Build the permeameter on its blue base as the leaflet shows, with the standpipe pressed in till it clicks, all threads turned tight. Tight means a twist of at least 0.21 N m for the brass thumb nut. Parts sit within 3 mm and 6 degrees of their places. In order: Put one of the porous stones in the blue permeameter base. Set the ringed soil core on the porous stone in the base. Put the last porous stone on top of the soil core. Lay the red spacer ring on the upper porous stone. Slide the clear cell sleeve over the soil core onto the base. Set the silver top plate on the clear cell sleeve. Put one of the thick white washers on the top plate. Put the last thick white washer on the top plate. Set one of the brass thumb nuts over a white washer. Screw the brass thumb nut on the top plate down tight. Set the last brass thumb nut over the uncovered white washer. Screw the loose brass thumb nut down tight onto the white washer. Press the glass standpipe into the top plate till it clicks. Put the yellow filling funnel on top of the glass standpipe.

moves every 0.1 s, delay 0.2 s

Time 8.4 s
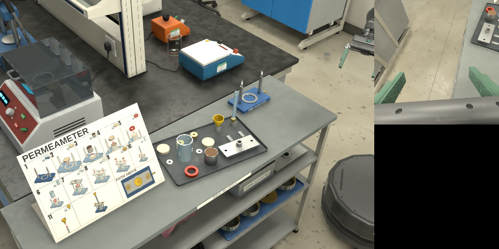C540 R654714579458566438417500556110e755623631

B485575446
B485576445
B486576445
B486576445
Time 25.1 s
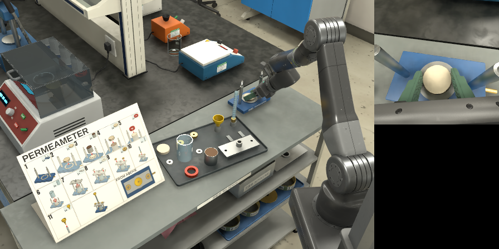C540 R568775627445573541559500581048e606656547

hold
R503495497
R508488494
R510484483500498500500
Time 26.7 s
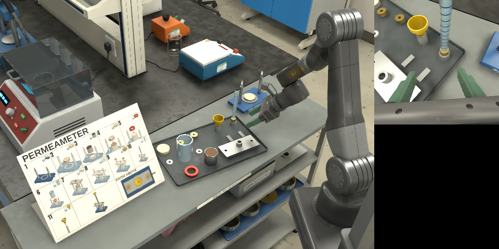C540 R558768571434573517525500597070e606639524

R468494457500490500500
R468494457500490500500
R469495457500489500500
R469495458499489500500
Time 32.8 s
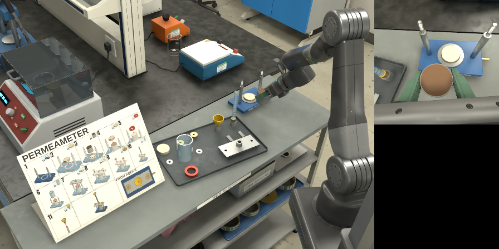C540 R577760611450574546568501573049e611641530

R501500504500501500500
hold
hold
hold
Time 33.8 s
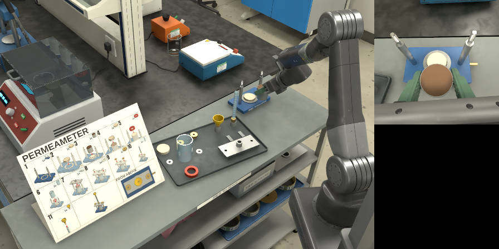C540 R578761617452573548572500570049e611643532

R493499506
R485500514
R479501521
R478502522
R483507517
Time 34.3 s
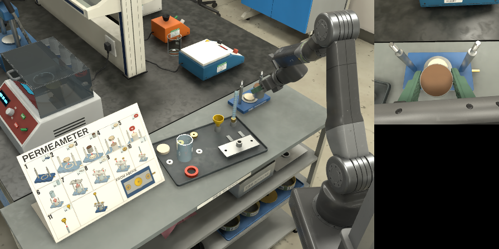C540 R572762623452574548572500570049e607645535

R490513509
R497514503
R500511500
R501506499
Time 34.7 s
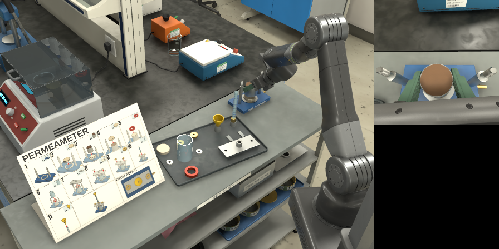C540 R567767628453573548572500570049e603651540

hold
hold
R501500499500500499510
hold
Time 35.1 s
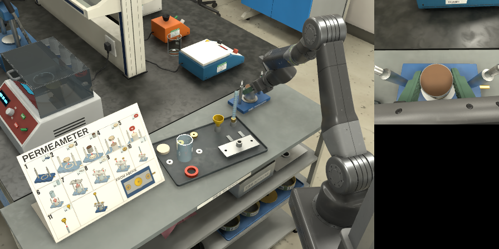C540 R567769628453573549572500570049e603651541

hold
hold
hold
hold
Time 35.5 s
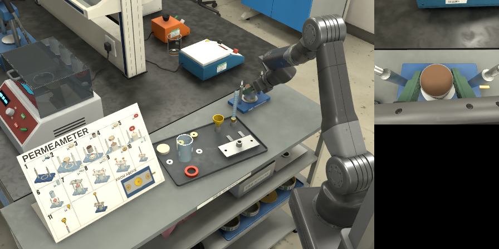C540 R567769628453574549572500570059e603652541

R502494496
R506486493
R510476488
R511469485500499501500
R502465482500495501500
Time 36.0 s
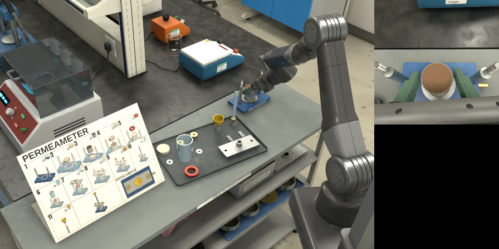C540 R569765626453574549572499570059e605648537

R487464479500488500500
R474464476500483500500
R470464476500481501500
R468467476499481501500
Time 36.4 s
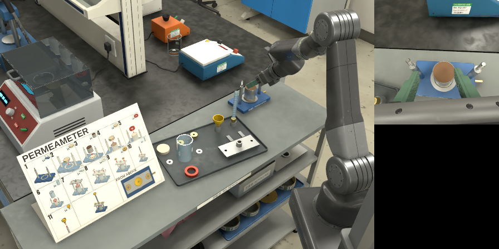C540 R566750618447573543563500578059e607640526

R468471476499481501500
R467477474500481501500
R466482474500481501500
R464489472500481501500
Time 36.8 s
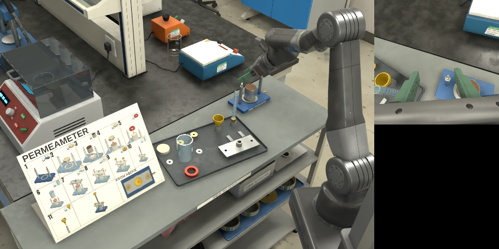C540 R553737608437573526539501592059e606636520

R464495472500481502500
R463501470499481502500
R462506470499481501500
R462509469500481501500
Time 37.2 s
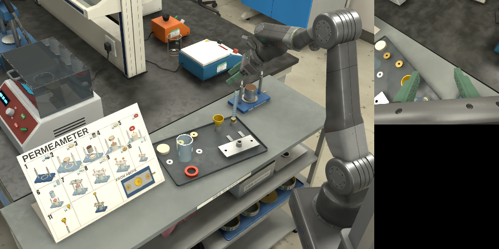C540 R537734596431572507511501599059e601637519

R462511469500481501500
R462512468500481501500
R462512469500481501500
R463512469500481501500
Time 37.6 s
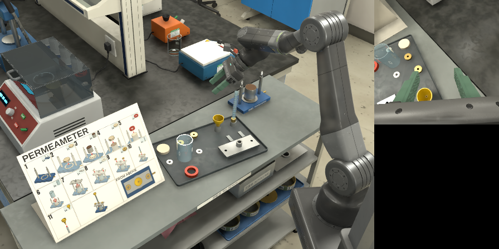C540 R520738584431572487483502599059e592642522

R463512469500481501500
R463512469499481501500
R464512469499481502500
R466513471500482502500
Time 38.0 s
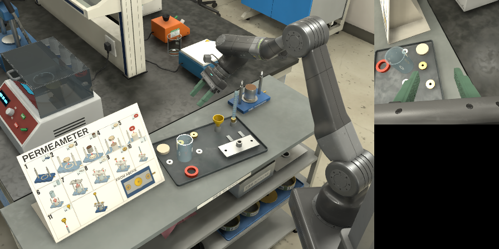C540 R503744570437571468456501590059e580649524

R468514472500482501500
R471518474500481501500
R475523477500481501500
R480527481500482501500
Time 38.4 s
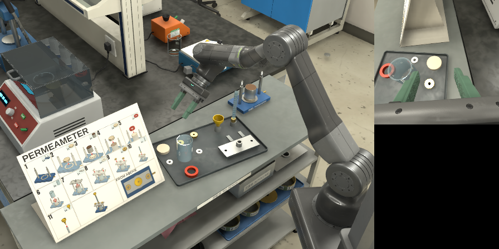C540 R488750558448570451433501574059e567659526

R486530485500482501500
R492529490500484501500
R497525494500488501500
R500516497500493501500
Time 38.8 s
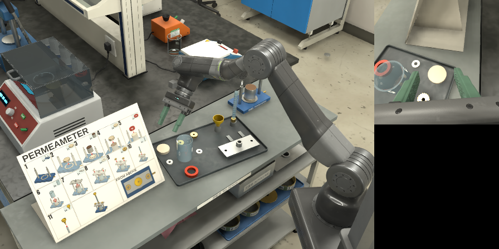C540 R480763551462569439415500553059e555672529

hold
R502500499
R502499499500500500500
hold
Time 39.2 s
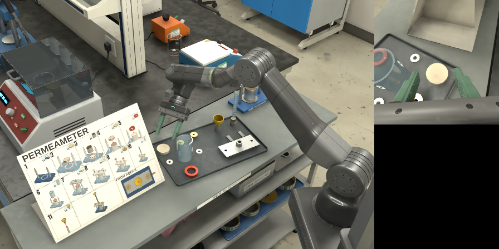C540 R479769550467569435411500545059e553676530

R500499500
hold
hold
hold
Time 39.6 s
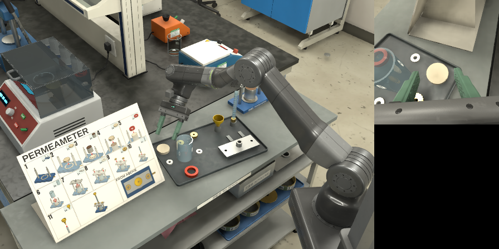C540 R479769550467569435411500545059e553677530

hold
R502498499
hold
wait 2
R499507495
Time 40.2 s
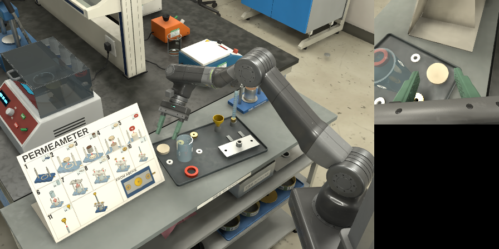C540 R480769550467569435411500545059e553677530

R498514492
R496520489
R496520489
R497517490
R498512492
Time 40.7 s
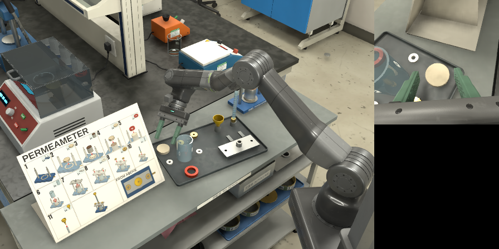C540 R478775547468569435411500545059e550680530

hold
hold
R501499500
hold
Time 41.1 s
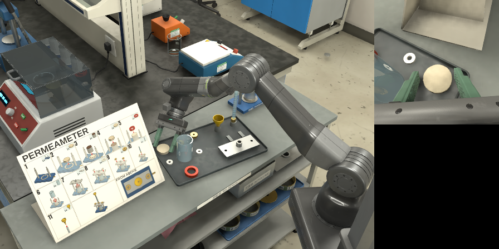C540 R477780544467569435411500545059e549681529

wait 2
R501499499500500500460
R501499499500500500460
R501499499500500500460
hold
R501499499500500500490
R501499499500500500490
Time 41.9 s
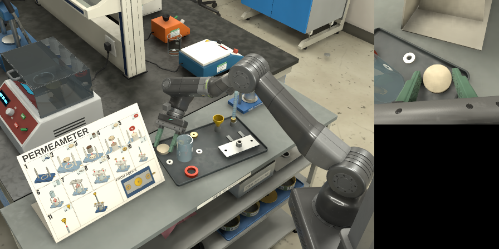C540 R477780545468569435411500545048e549682529

R501493499500500500490
R501483499
R500469500500503500500
R500456500500508500500
R501449502500512500500
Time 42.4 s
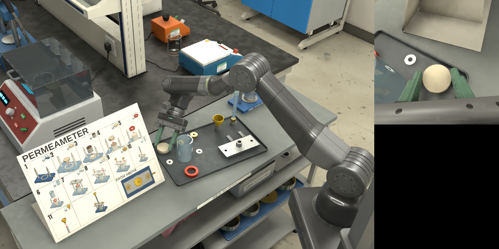C540 R477776544467569435411500545048e550677528

R504446504500515500500
R511450509500517500500
R522458516500518500500
R533468523500518501500
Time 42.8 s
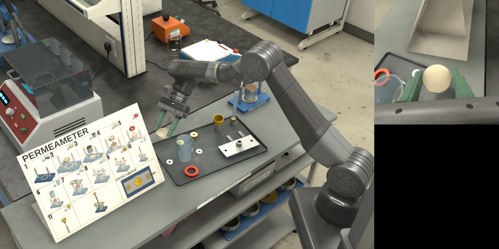C540 R478754546456569443421501562048e561660522

R540477527500518500500
R543483529500517500500
R544487530500516500500
R545488530500515500500
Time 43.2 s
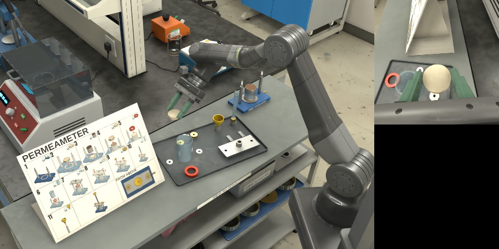C540 R492742557442569457441500581048e577648520

R545488530500515499500
R545489530500516499500
R546489530501516500500
R546489531501516500500
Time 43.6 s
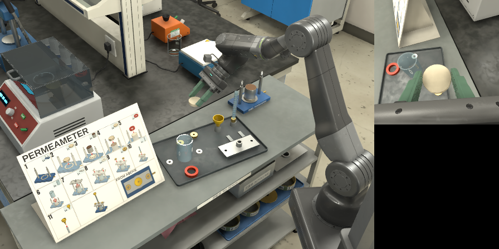C540 R511737570433569471461501592048e590641520

R546488531500516500500
R546489530500516500500
R547491530500516500500
R547495531500516499500
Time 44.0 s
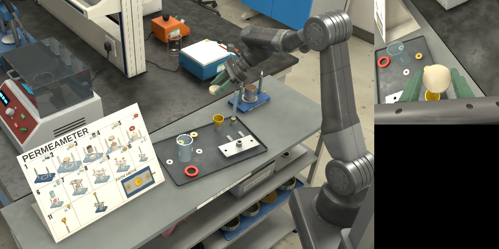C540 R531733584428569488484500599048e601637519

R547501531500517499500
R546508530501517500500
R545515530501517500500
R543522529500517500500
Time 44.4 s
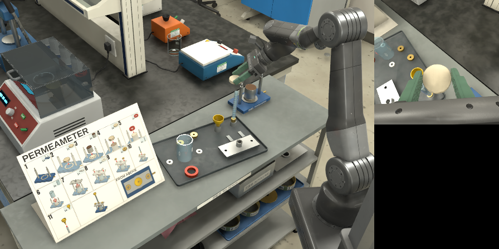C540 R551732597428569506509501600048e609636520

R540528527500517500500
R538532524500517500500
R537534523500516499500
R532530520500514499500
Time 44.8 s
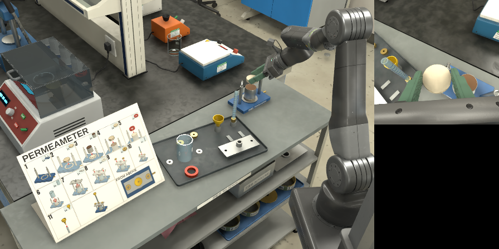C540 R569742610431569524534501594048e615639527

R523522515501510500500
R514513508501506500500
hold
R501500499
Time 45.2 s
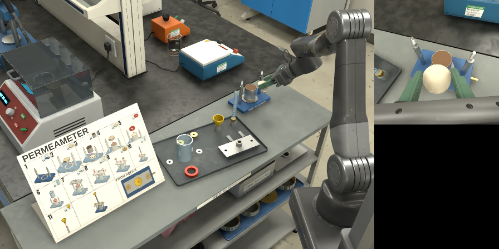C540 R581754618437569536550500587048e618643534

hold
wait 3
R499499499
R499499500500501500500
hold
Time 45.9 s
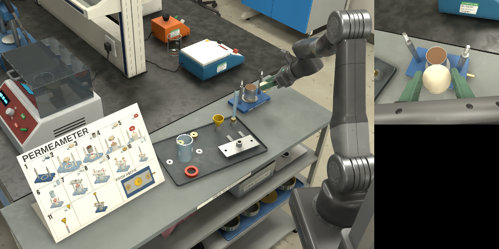C540 R581755618438569537551500586048e618643534

R500499499500500500500
hold
R499499499
R492500504
R484500509
R477501513
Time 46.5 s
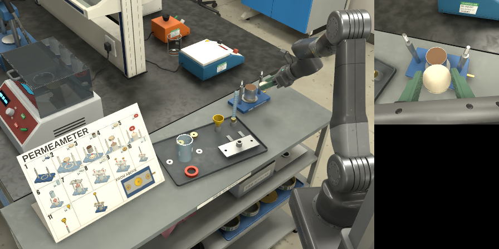C540 R581755619438569537551500586048e617644535

R475501514
R478505512
R485509508
R493510504
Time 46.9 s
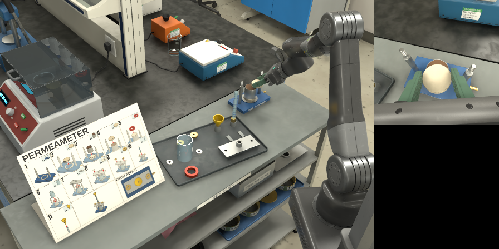C540 R571756625438569537551500586048e611647538

R498510500
hold
hold
hold
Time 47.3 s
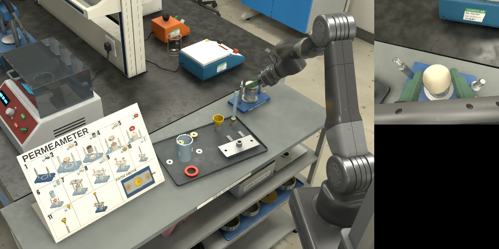C540 R568760626438569537551500586048e610650541

R501500499
R501500499500500500511
hold
hold
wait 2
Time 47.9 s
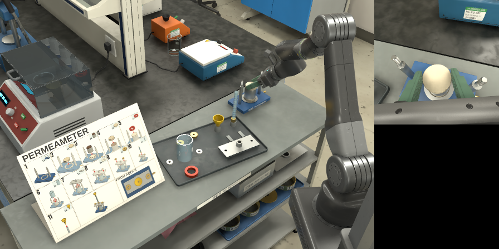C540 R568760626438569537551500586049e610650541

R500499499
R501498499
R505491496
R510484491
R509482477500501500500
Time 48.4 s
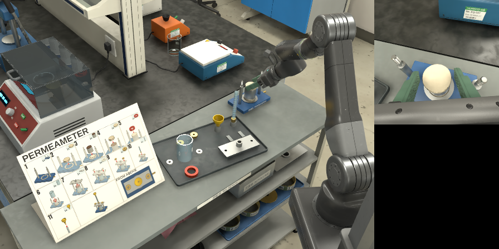C540 R569759626438569537551500586059e610649540

R506485464500503500500
R500491454500504500500
R496497449500504499511
R493500448499504499500
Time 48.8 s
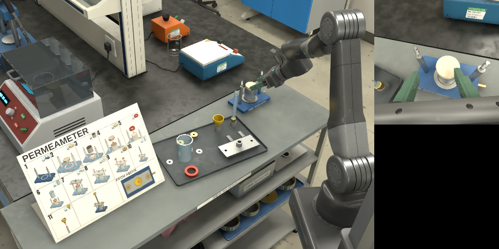C540 R571753612439569539555500584059e612640529

R492500448499504499500
R489501448499504499500
R487502449499504499500
R484503450498505498500
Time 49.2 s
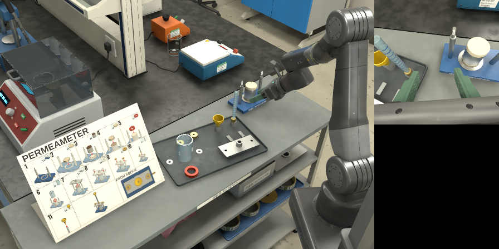C540 R567754590443570543560500580059e611633515

R482504451498505498500
R478505452498504498500
R477506453498504498500
R475506454498505498500
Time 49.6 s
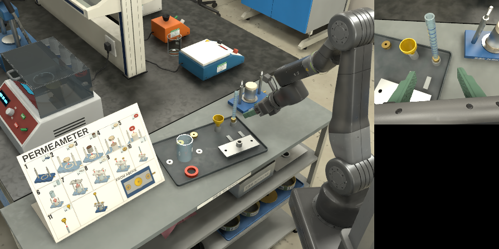C540 R559756569448573545566500575070e608629502

R475506455499505499500
R477505459500504499500
R480505464500504499500
R478505465499504500500
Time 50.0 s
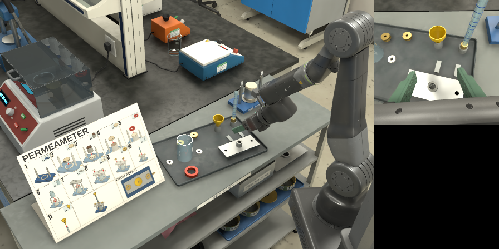C540 R549758550454575548571499571070e602628494

R474506462500504500500
R469507461501504501500
R465508462501504502500
R463509465501504502500
